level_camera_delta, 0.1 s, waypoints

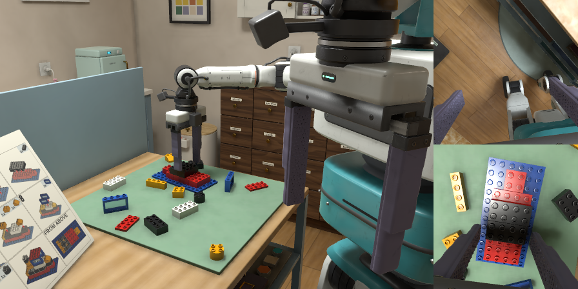R -88 439 1105, -1 100 0, 61 0 80, 74. L 122 209 359, 0 100 0, -42 0 91, 128. Base. Camera 1354, 0 33 94, 100 0 0

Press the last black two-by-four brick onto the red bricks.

R492491464500468499503 L500501500 B500500500
